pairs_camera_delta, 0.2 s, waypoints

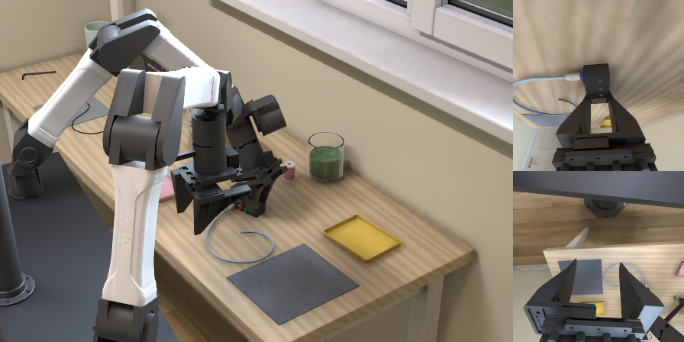R -119 82 1504, 0 87 50, -45 -44 78, 75. L -2 77 1820, 37 90 22, 59 -41 69, 29. Camera 1008, -1 -86 -51

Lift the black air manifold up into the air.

L: position x=-4 y=-2 z=-3 rotation rx=-0.2 ry=-0.5 rz=+1.0 grip=-10
